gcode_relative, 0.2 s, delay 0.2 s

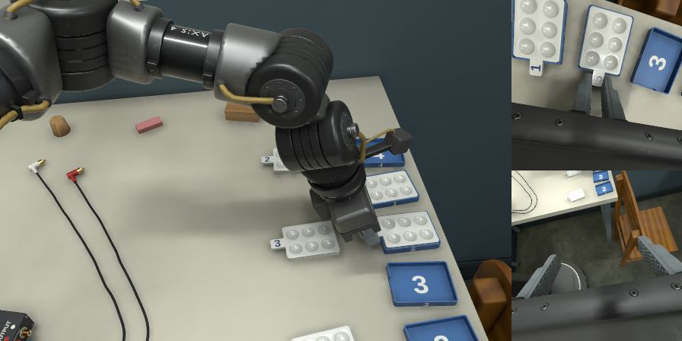R 522 -36 1161, 2 73 -68, 100 0 3, 110. L 530 554 870, 39 1 -92, 4 -100 0, 14. Camera 384 170 1414, -1 69 -72, 100 -6 -7

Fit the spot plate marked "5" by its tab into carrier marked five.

T2 G91 G1 X-0.4 Y-0.4 Z-0.5 A0.0 B0.0 C0.0 S36.2
